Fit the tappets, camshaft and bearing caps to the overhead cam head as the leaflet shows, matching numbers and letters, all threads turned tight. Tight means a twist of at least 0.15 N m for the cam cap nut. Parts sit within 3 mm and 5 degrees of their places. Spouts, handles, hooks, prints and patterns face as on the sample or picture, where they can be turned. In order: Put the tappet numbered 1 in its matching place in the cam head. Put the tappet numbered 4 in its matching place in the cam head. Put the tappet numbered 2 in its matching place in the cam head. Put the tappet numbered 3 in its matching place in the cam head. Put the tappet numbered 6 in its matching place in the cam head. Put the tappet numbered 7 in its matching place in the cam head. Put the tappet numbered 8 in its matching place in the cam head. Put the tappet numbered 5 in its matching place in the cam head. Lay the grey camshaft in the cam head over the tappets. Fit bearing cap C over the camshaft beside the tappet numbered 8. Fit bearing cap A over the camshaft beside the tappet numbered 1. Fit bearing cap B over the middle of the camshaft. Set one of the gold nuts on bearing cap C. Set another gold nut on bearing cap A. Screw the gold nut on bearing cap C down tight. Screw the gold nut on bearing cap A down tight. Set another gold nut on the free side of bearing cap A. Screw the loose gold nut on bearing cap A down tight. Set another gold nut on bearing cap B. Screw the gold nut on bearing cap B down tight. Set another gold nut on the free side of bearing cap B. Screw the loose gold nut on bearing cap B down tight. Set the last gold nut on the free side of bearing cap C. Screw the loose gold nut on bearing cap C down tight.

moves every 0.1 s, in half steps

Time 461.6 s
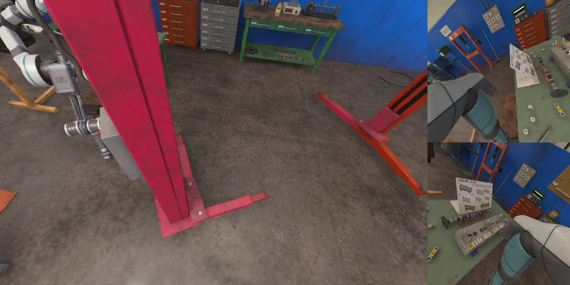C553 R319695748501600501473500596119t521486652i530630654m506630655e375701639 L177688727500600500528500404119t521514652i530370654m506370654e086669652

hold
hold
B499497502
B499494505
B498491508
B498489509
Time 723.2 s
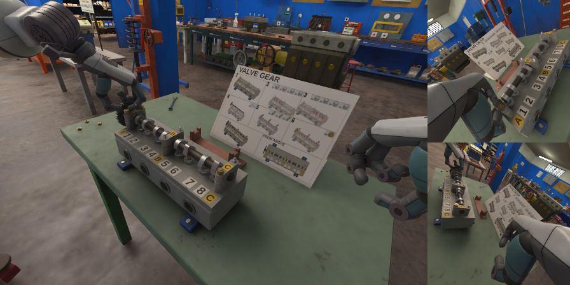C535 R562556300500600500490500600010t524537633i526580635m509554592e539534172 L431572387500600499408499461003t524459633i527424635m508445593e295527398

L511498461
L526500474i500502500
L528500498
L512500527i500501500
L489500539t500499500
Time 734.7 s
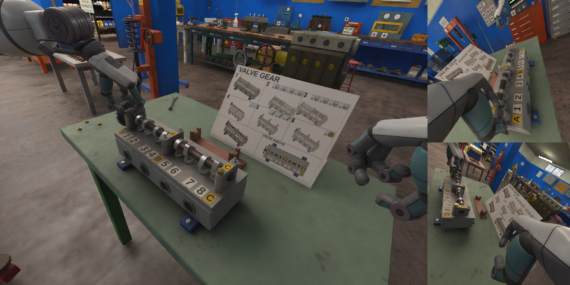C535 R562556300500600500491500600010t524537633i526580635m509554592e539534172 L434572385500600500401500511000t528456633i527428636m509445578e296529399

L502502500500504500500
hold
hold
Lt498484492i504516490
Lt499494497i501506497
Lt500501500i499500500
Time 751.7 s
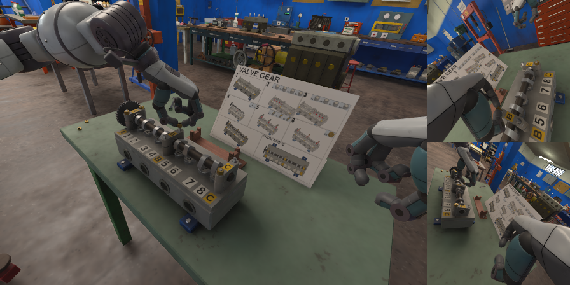C535 R563556300500600500491500600010t524537633i526580635m509554592e539535172 L477569365500600499401500483000t524457633i528429635m509444579e351537413

L500504500
L500506500
L500506500
hold
L500502500
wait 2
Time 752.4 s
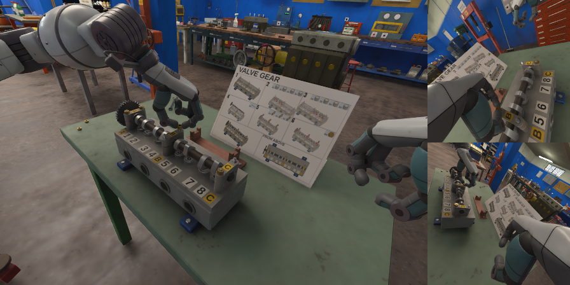C535 R563556300500600500491500600010t524537633i526580635m509554592e539535172 L477570365500600499401500483000t524457633i528429635m509444579e351538413

hold
L500502500t500498499i500503498
Lt500499500i500501500
L500502500t500501500i500499500
L500502502
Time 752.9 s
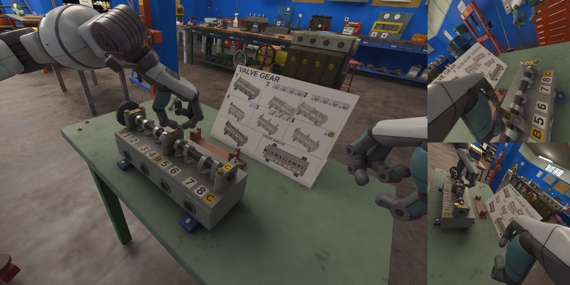C535 R563556300500600500491500600010t524537633i526580635m509554592e539535172 L477571365500600500401500483002t524458633i527428636m509444579e351538413

L499502510t500501500i500499500
L497504518t500501500i500498500
L497502516t500501500
Li500498500m500500501
Li499498500m500501507
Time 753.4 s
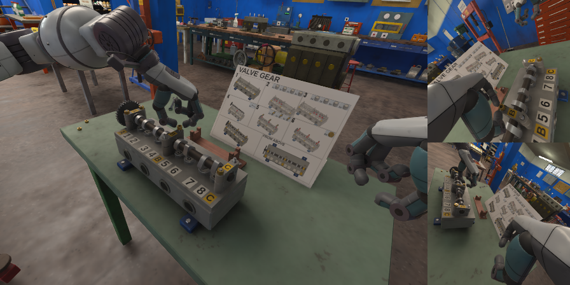C535 R562556300500600500491500600010t524537633i526580635m509554592e539535172 L477571368500600499401499483004t524460633i527426636m509444580e350539413

Lt500499500m500500507
Lm500500507
Lm500500507
Lm500501506
hold
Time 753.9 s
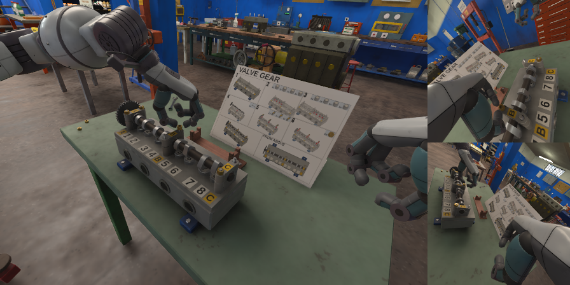C535 R563556300500600500491500600010t524537633i526580635m509554592e539535172 L477571368500600499401500483003t525459633i527424636m509446591e350539413

Lm500500502
L492502497
L486502493502502500500
L491502477
L504500464e522490499
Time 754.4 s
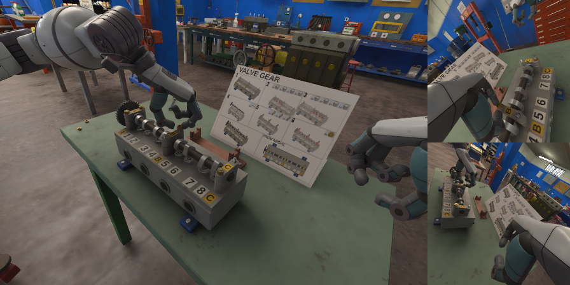C535 R562556300500600500491500600010t524537633i526580635m509554592e539535172 L476571365500600500401500483005t525459633i526422636m509445593e349539413

L518502469e530490500
L527500492500500500500i501504498
L517498523i500501499
L500500538
L482502533
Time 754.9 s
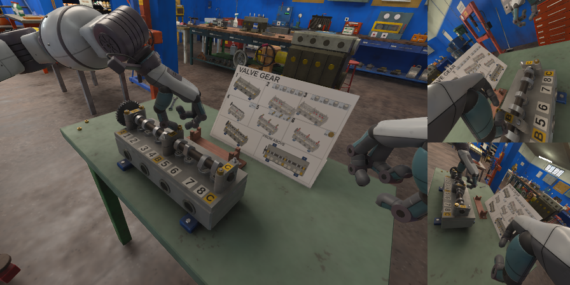C535 R562556299500600500491500600010t524537633i526580635m509554592e539535172 L478571366500600501401500483006t526462634i527425635m509445593e352538413

L475504512t496495498
L485502481
L502498462t499500500
L518500467i500501500
L527500490t500501500i500503499e528494500
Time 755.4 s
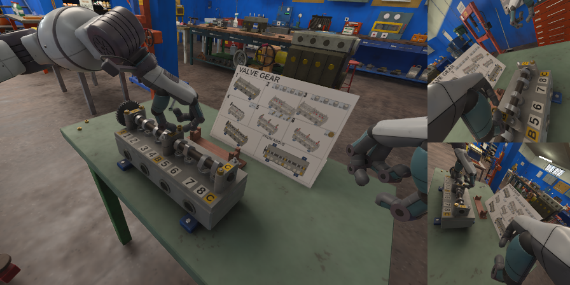C535 R563556300500600500491500600010t524537633i526580635m509554592e539535172 L478571362500600500401500483004t524459633i526424635m509445593e352538413

L517500523i500501500e502494500
L499500540
L482500533t498497499
L475502512t497495499
L485502479
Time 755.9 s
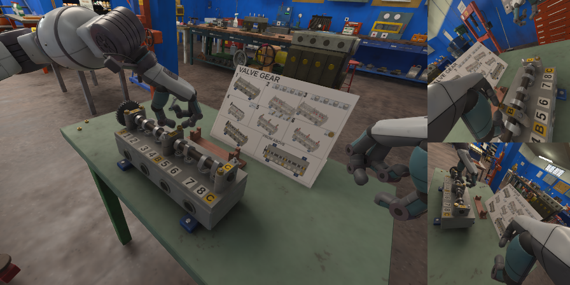C535 R562556300500600500490500600010t524537633i526580635m509554592e539535172 L475571367500600500401500483004t524459633i526424635m509445593e349538413

L501500460t500499500
L518500469
L527500492
L517500523
L499502540
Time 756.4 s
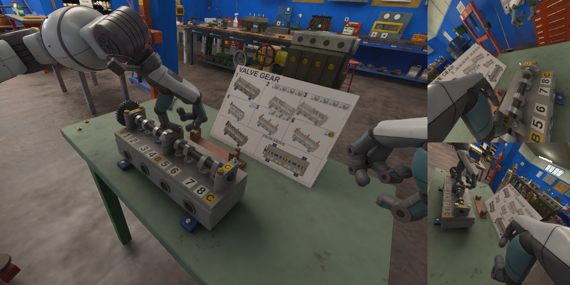C535 R563556299500600500491500600010t524537633i526580635m509554592e539535172 L479571364500600500401500484007t527462634i526424635m509445593e354538413

L482502533e468502500
L475504512t497495498e468498500
L485502479t499498499e492494499
L503500460
L518498469
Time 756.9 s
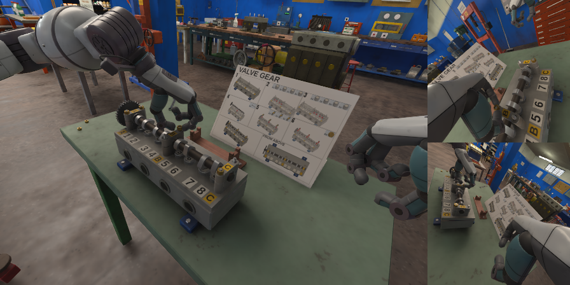C535 R563556300500600500491500600010t524537633i526580635m509554592e539535172 L476572363500600500401500483003t524458633i526423636m509445593e350538413

L527500492t501501501
L517500523
L499502540
L482502533t498497499
L475504510t496495498
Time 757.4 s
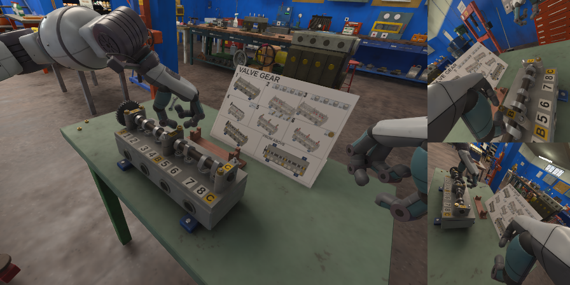C535 R562556300500600500491500600010t524537633i526580635m509554592e539535172 L477571368500600500401500483004t525460634i526424635m509445593e350539413

L485502479
L500498462t500499500e518490499
L518498469e530490500
L527500490t501501500e530498500
L517500523e504500500
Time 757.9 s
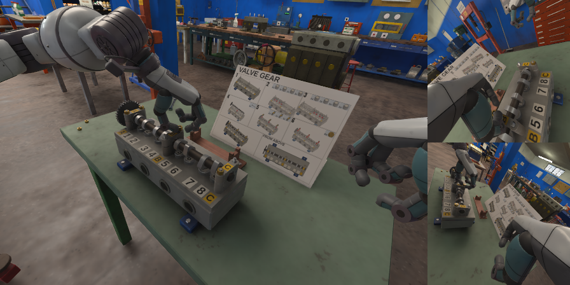C535 R563556299500600500491500600010t524537633i526580635m509554592e539535172 L479571362500600500401500484005t525461634i526424635m509445593e354538413

L499500540
L482502533t498497499
L475502510t496495499
L485502479
L502500462
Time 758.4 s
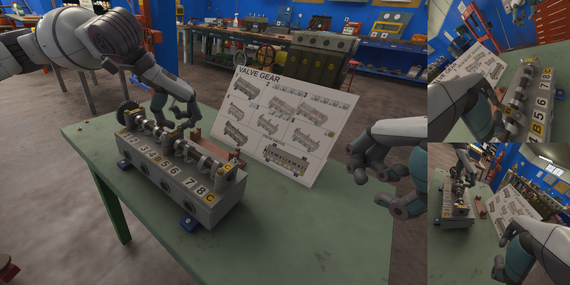C535 R562556300500600500490500600010t524537633i526580635m509554592e539535172 L476571365500600500401500483004t524458633i526422636m509445593e349538413

L518500469t501500500
L527500492t501501500
L517500523
L499502540
L490502535t497497499e472498500
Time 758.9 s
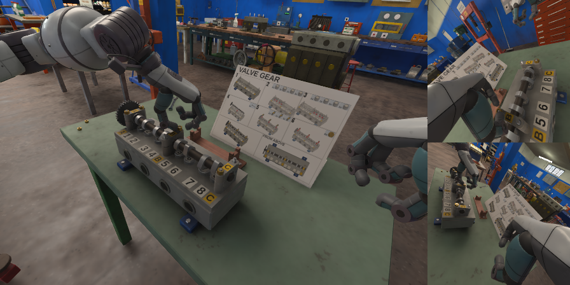C535 R562556299500600500491500600010t524537633i526580635m509554592e539535172 L478571367500600501401500483007t526462634i526424635m509445593e352539413

L487502517t496495498
L492502501
Lt500499500
hold
hold
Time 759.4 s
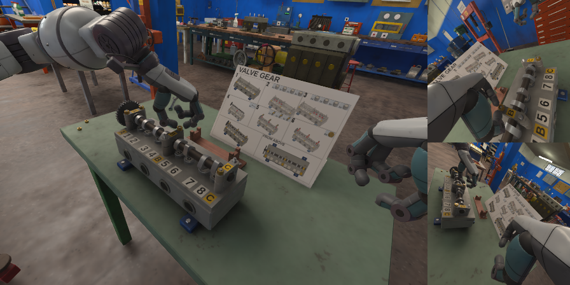C535 R563556300500600500491500600010t524537633i526580635m509554592e539535172 L477572367500600500401500483003t524459633i526425635m509445593e349538413

L492500499
L486500495
L491500477
L504500464
L520502469
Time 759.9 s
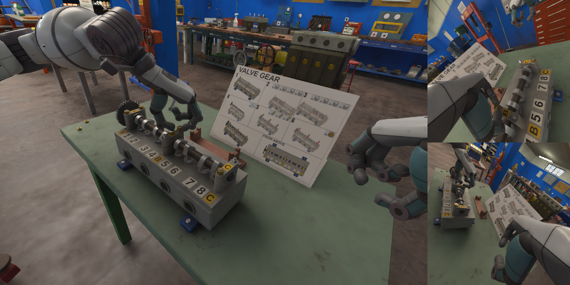C535 R562556300500600500491500600010t524537633i526580635m509554592e539535172 L476572363500600500401500483004t524459633i526423636m509445593e350538413

L527502490i501504499
L517500521
L499500540i500501500
L482500535i500499500
L475502512t497495498i500499500e468496500
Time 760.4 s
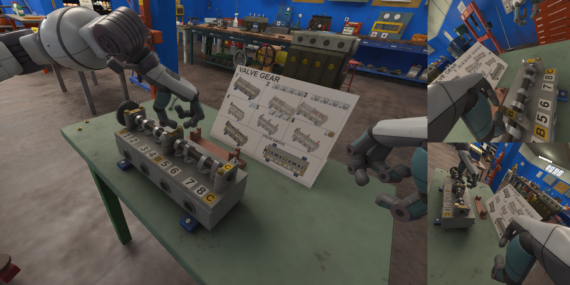C535 R562556300500600500491500600010t524537633i526580635m509554592e539535172 L477572368500600500401500483004t524459634i527425635m509445593e350539413

L485502479t499498499
L503500460
L518500469
L527500492t500501500i500503499
L516500525
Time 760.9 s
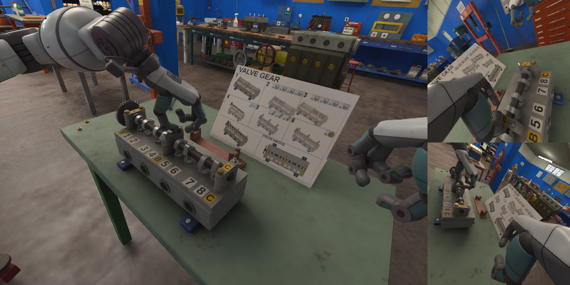C535 R563556299500600500491500600010t524537633i526580635m509554592e539535172 L479572363500600500401500484006t525461634i527424635m509445593e354538413

L499500540
L482502533t498496499
L475502510
L485502479
L500498462e518492499
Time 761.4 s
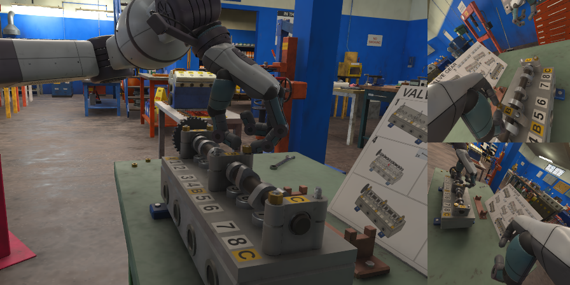C513 R555519283499600500544500590010t524537633i526580635m509554592e468498187 L516535384500600500407500537004t524458633i526422636m509445593e433502492

L499500464t500501500e524488485
L517500477
L526500511
L521500534t500499500
L502500538
